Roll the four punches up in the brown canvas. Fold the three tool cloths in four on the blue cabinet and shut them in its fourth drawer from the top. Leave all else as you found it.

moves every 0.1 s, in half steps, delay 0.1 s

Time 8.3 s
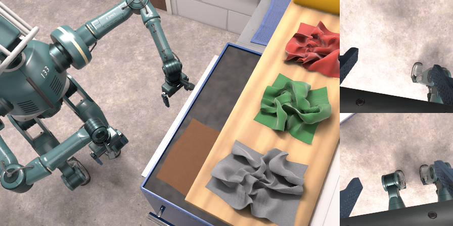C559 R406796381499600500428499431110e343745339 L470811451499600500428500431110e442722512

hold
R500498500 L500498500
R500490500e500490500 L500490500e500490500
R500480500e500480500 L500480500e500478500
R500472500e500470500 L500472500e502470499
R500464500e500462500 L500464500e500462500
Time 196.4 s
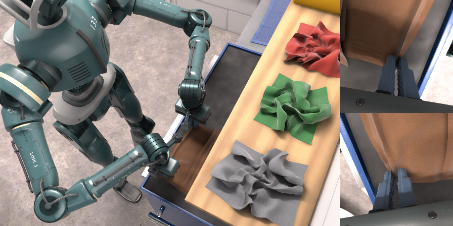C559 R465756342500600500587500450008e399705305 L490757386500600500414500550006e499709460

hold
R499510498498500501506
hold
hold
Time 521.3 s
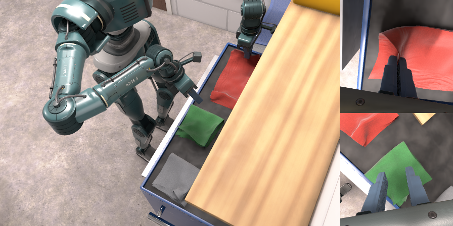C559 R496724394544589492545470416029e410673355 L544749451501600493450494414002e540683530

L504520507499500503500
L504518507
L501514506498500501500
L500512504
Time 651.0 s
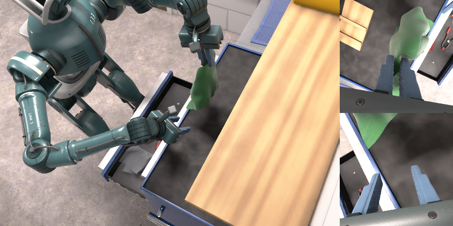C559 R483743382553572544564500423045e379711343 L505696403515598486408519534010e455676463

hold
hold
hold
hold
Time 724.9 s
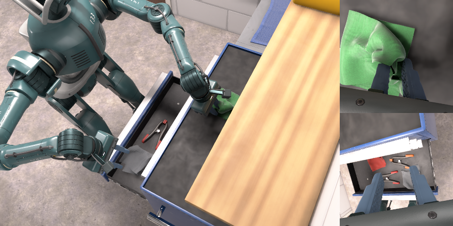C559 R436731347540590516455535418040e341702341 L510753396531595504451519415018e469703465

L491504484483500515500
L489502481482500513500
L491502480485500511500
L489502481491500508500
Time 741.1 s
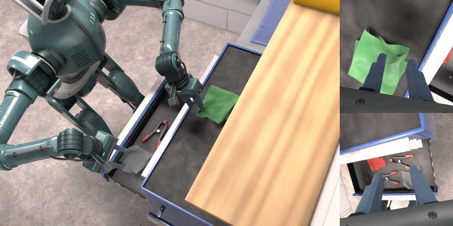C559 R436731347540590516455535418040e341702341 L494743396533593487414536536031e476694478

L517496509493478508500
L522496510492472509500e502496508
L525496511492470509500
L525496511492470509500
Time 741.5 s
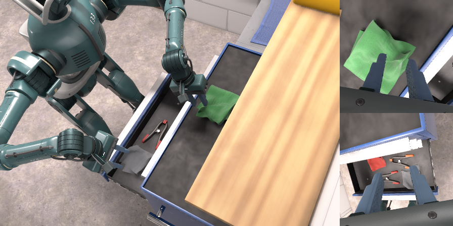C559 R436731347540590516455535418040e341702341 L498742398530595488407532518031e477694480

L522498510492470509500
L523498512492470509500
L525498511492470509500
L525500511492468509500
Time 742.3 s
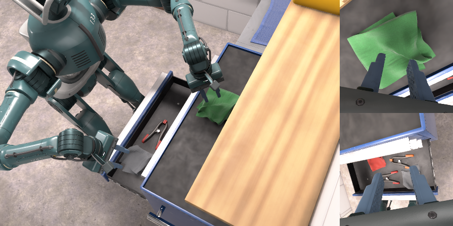C559 R436731347540590516455535418040e341702341 L509741403521597489406517469034e479697482

L524502509492470509500
L525502511492470509500
L525502511491470508500e505502509
L525504511491470508500e505500509
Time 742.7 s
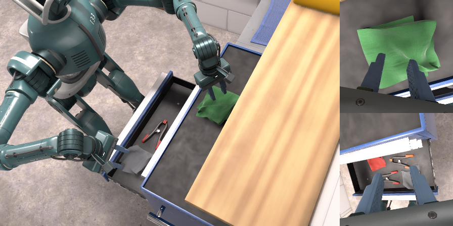C559 R436731347540590516455535418040e341702341 L514742405517598486415508447034e480698483

L526506513492470509500e504504507
L525510511492470509500e504510507
L525510511492470509500e503506505
L525508511492470509503e503508505
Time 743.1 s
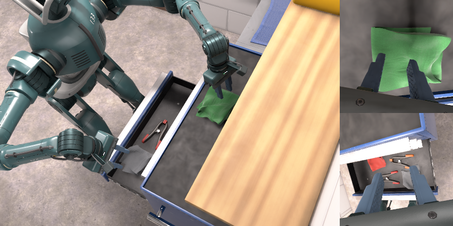C559 R436732347540590516455535418040e341702341 L520744408513598484430498429034e481699484

L525508511492470509500e504508502
L525512511492472509500
L522510510492476507500
L516506507496484505500
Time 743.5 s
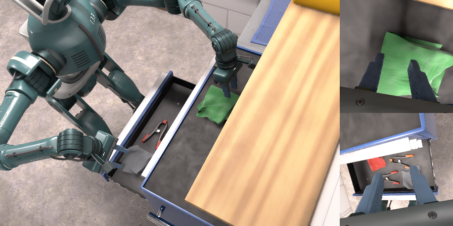C559 R436731347540590516455535418040e341702341 L525746410511597480447489416037e481701485

L506504503498492501500
hold
L500500500500500500500
hold
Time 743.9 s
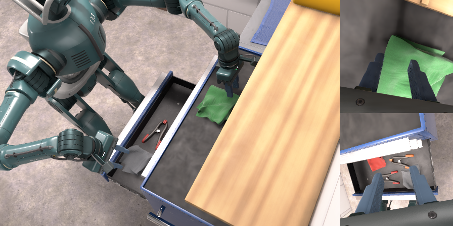C559 R436731347540590516455535418040e341702341 L526746411511597480450488414037e482702486

hold
hold
L502504499
L502508499
L502512499
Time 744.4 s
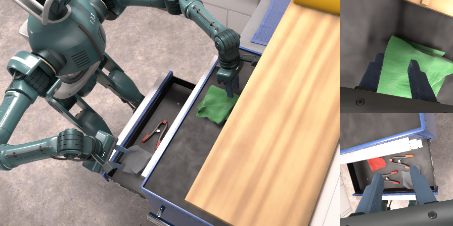C559 R436731347540590516455535418040e341702341 L526747410511597480450488414037e481702485

L502512499
L503512501
L502512499
L502510499
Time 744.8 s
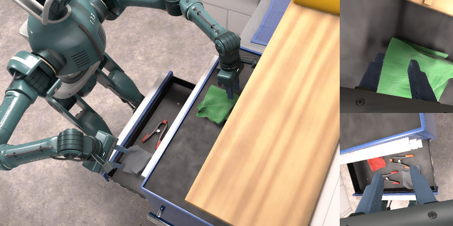C559 R436731347540590516455535418040e341702341 L527750410510597480450488414037e482704485

L503510498
L503510498
L502512499
L501512502
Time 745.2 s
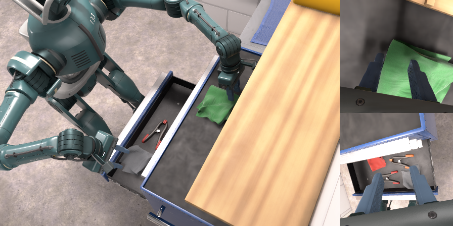C559 R436731347540590516455535418040e341702341 L527752410510597480450488414037e482705484

L501512502
L502510499
L502510499
L500510500
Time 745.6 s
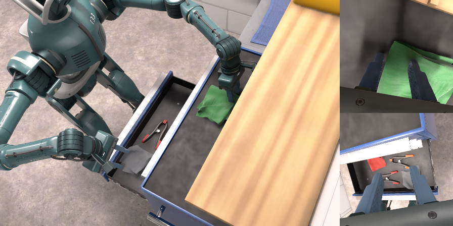C559 R436731347540590516455535418040e341702341 L527754410510597480450488414037e482706484

L500508500
hold
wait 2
L500502500
L500506500
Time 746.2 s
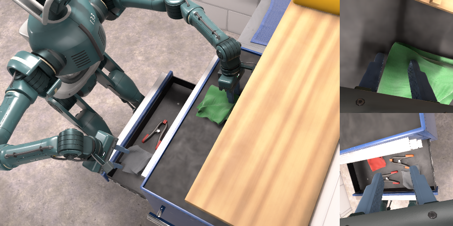C559 R436731347540590516455535418040e341702341 L527756410511597480450488414037e482707485

L500508500
L500508500
L500508500
L500510500
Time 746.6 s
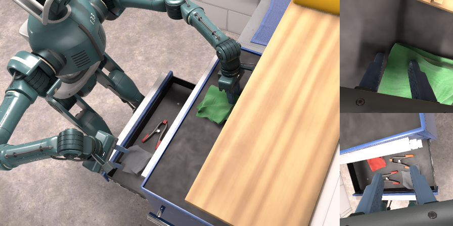C559 R436731347540590516455535418040e341702341 L527756410511597480450488414037e482707485

hold
L500510500501500502496
L500512500
L498510497498500501495
L497510495
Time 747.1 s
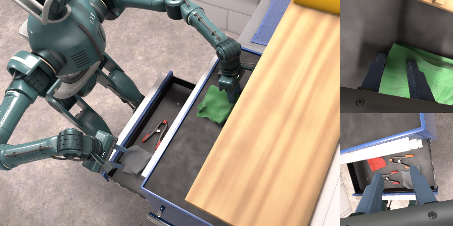C559 R436731348540590516455535418040e341702341 L528757411511598481450489414030e482707485

L494510490498500501493
hold
L494510490499502503497
L494510490
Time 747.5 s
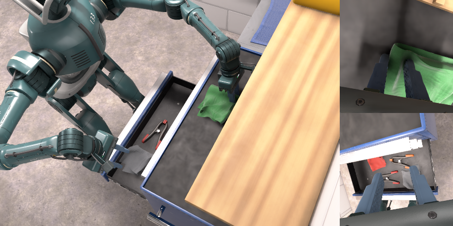C559 R436731348540590516455535418040e341702341 L527757410512597481451489414022e482707484

L494510490498500501493
L494510490
L497510495
L497510495499502503497
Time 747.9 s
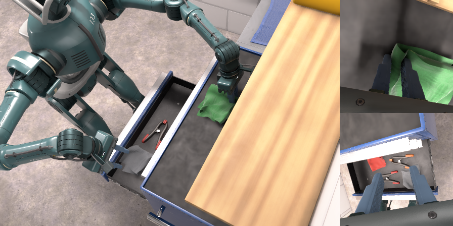C559 R436731347540590516455535418040e341702341 L527757409511597480450488414016e481707484

L497512495501502502492
L497512495
L495512496500500500494
L495512496500500500494
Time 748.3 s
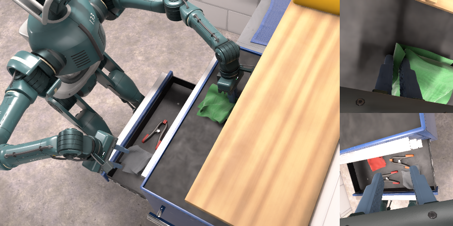C559 R436731348541590516455535418040e341702341 L526757408511597480450488414009e481707483

L497514495501500502500
L496512493
hold
hold
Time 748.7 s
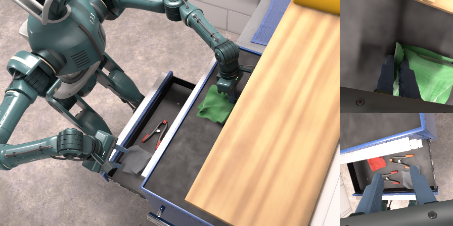C559 R436731348540590516455535418040e341702341 L526757407511597479450487414009e481707483

L496512498
hold
L499512498
hold
hold
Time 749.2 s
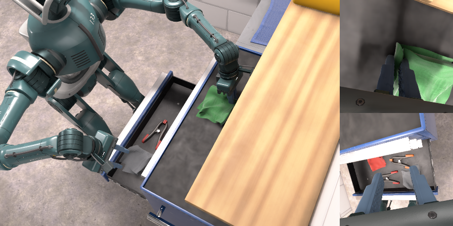C559 R436731348540590516455535418040e341702341 L526756407511597479450487414008e481707482

L497506499
L497500499
L499496498
L499492498503500501500
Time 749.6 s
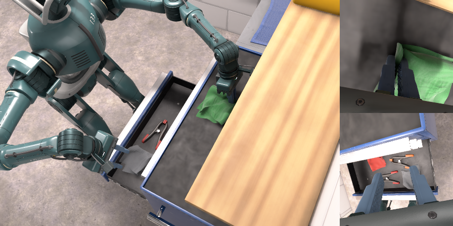C559 R436731347540590516455535418040e341702341 L525756407510597480450487414006e481707482

L497486499
L497484499502500499490
L497482499
L497480499
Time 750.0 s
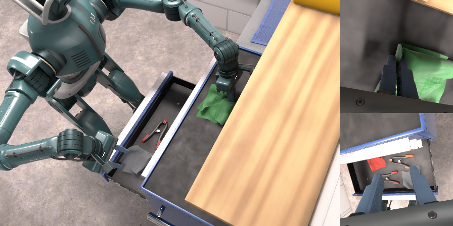C559 R436731347540590516455535418040e341702341 L525752407511598481450489414004e480705481

L496480498
L495480499
L494478497
L494478497502500499500
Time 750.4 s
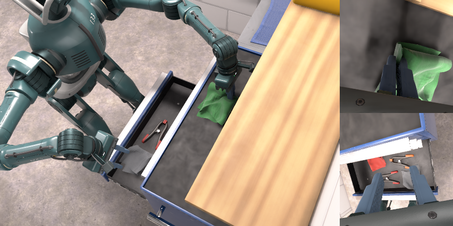C559 R436731347540590516455535418040e341702341 L524747406511598481450489414004e480703481

L491478496
L492476498
L491474496
L493474495
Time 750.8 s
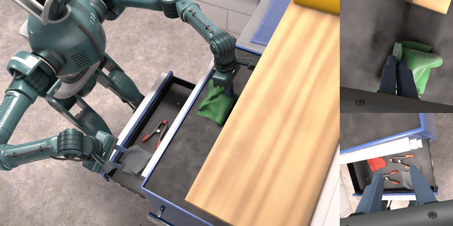C559 R436731347540590516455535418040e341702341 L522742406511598482450490414004e479700480

L493480495
L494486497
hold
hold
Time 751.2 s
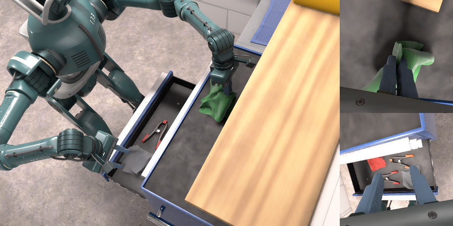C559 R436731347540590516455535418040e341702341 L521739405511598482450490414004e478699479

L500500500
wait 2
L497496499502500499500
L497490499
L496482500
L496478500
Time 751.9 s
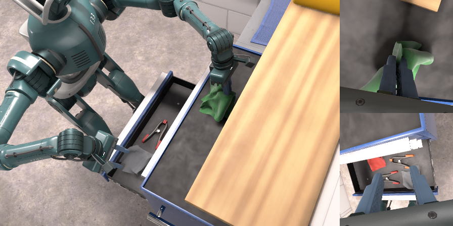C559 R436731347540590516455535418040e341702341 L520737405512598483450491414004e477697479

L494476501
L494474501501500497500
L494474501
L495474503
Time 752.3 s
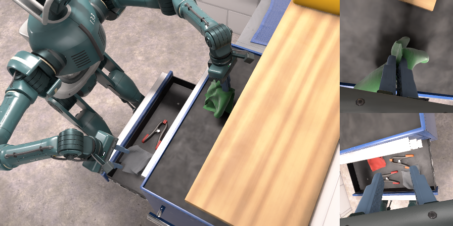C559 R436731347540590516455535418040e341702341 L519732405513598483450491414004e477695479

L493474504
L493474504499500498500e500480507
L493474504
L493474504502500499500
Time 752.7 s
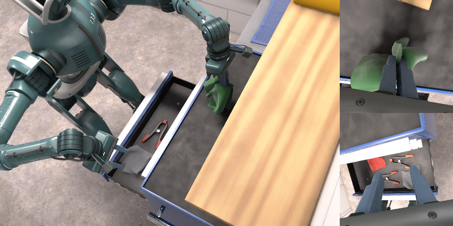C559 R436731347540590516455535418040e341702341 L518726406514598483450492414004e476691480

L494474506
L492474507
L493472508
L494472510
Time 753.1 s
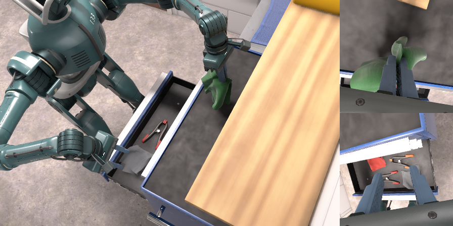C559 R436731347540590516455535418040e341702341 L516720407514598483450493414004e475688480

L494472510
L494472513502500499500
L494472513
L494474513
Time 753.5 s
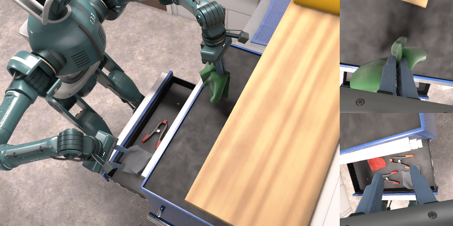C559 R436731347540590516455535418040e341702341 L515713410514598484450493414004e475685482

L494478510
L496484509
L499492505
hold
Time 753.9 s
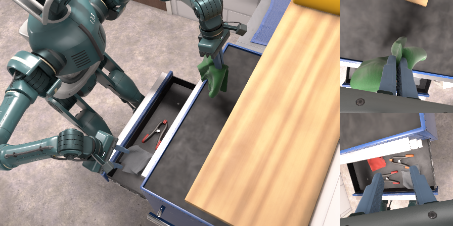C559 R436731347540590516455535418040e341702341 L514709412515598484450493414004e475683483

hold
hold
hold
hold
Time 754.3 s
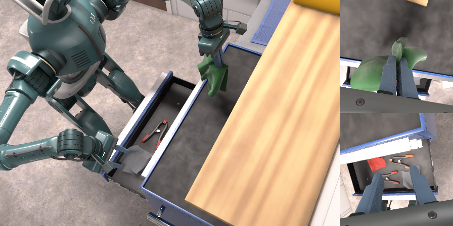C559 R436731347540590516455535418040e341702341 L514709412514598484450493414004e475683483

hold
hold
hold
hold
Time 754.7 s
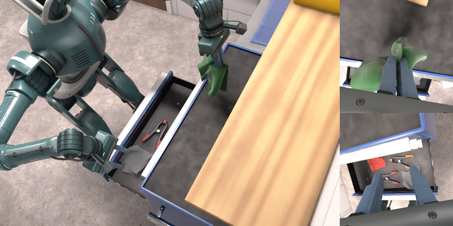C559 R436731347540590516455535418040e341702341 L514709412514598484450493414004e475683483

hold
hold
hold
hold
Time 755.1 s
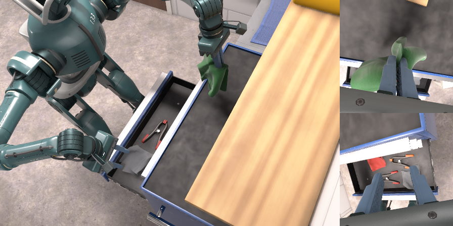C559 R436731347540590516455535418040e341702341 L514709412514598484450493414004e475683483

hold
hold
L491496505
L480494514502498499500
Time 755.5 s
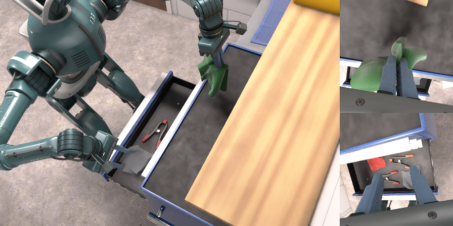C559 R436731347540590516455535418040e341702341 L513709412514598484450493414004e475683484

L470492524502496499500e514490543
L463492531500494500500e515488549
L458492531500494500500
L456496532501496502500
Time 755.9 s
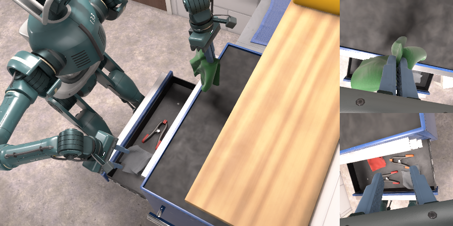C559 R436732347540590516455535418040e341702341 L506707418516598485453494412004e478681494

L458496531501496502500
L459498533502494499500
L459500533502494499500
L458500531501494502500
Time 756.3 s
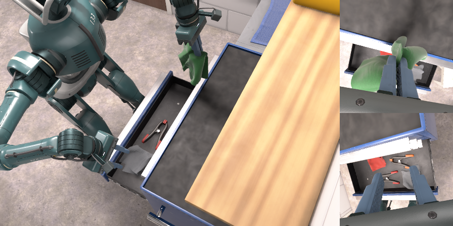C559 R436731347540590516455535418040e341702341 L496707426517598486457495410004e480681503

L456502532501492502500
L455506533503492501500e500490532
L456510535503492501500e494478538
L456512535501492502500e494480538
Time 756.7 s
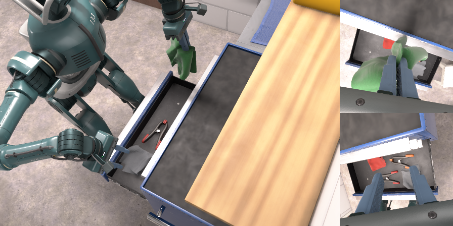C559 R436731347540590516455535418040e341702341 L486708433518598489462496407004e480679510

L456516532501492502500e498492532
L460518530502492503500
L464518526502492503500
L469518523503492501500
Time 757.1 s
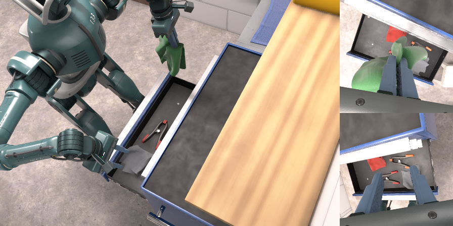C559 R436731347540590516455535418040e341702341 L477712440517598491468496405004e480678517

L470522520503492501500
L473528518501492502500
L478536518502492503500
L479542515502492503500
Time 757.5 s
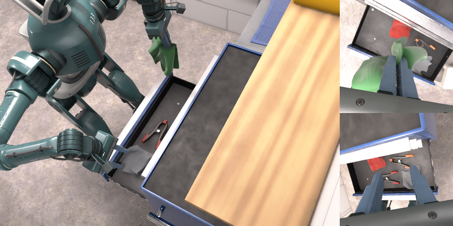C559 R436731347540590516455535418040e341702341 L471718444517598493474497403004e481680519

L480546514501492502500
L480550514503492501500
L482554513504492502500e505512504
L484556512502492503500
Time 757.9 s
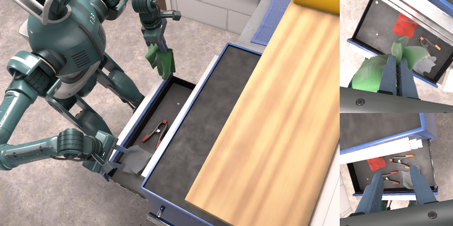C559 R436731347540590516455535418040e341702341 L467729447516599496480499402004e482683520

L485556511501492502500
L484556509501492502500
L486554508502492503500
L489552509502492503500
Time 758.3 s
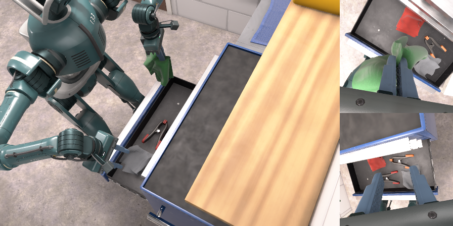C559 R436731347540590516455535418040e341702341 L463742450514599498486500401004e484688521

L489550509501494502500
L490550506501494502500
L490552503501494502500
L490552503500494500500
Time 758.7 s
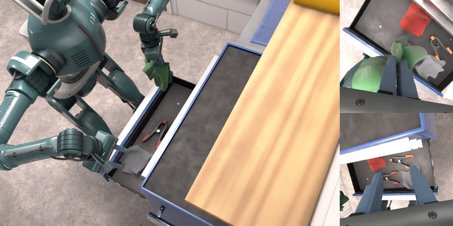C559 R436731347540590516455535418040e341702341 L461753451513599499491500400004e486693519

L490552503500492500500
L490552503499492503500
L492552502499494503500
L492552502500494500500
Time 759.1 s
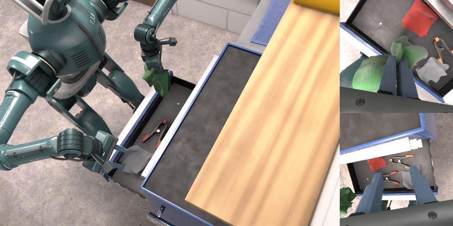C559 R436731347540590516455535418040e341702341 L459766452512599500497500400004e487699518

L492552502500494500500
L491552501499494503500
L492552502499494503500
L490552503500494500500
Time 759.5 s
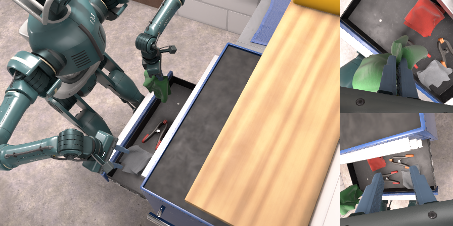C559 R436731347540590516455535418040e341702341 L457777452510599500501500400004e488706516

L490550503500494500500
L489550502501494502500
L491552501501494502500
L491552501498494501500
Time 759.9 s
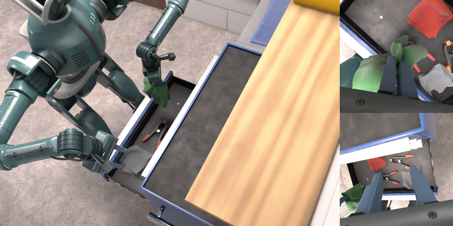C559 R436731347540590516455535418040e341702341 L454788453510600501505501400004e489713513

L489550502498494501500
L489548502500494500500e498524485
L491540501500496500500
L495528499
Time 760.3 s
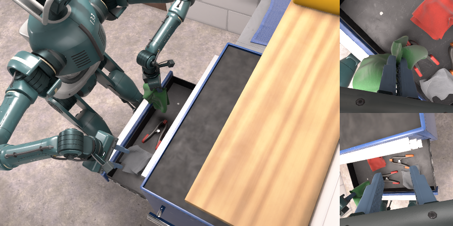C559 R436732347540590516455535418040e341702341 L452799453509600501509500400004e488719511

L498514501500498500500
L498504501
hold
hold
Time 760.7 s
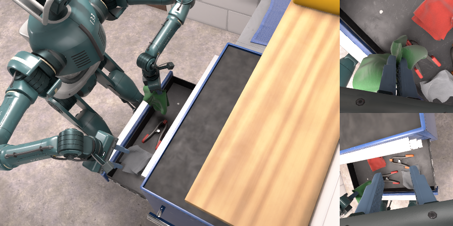C559 R436731347540590516455535418040e341702341 L452800453509600501510500400004e488721510

hold
hold
hold
hold
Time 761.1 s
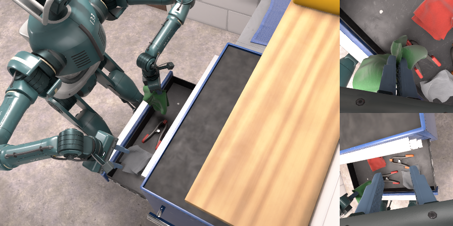C559 R436731347540590516455535418040e341702341 L452800453509600501510500400004e488721510

hold
hold
hold
hold
hold
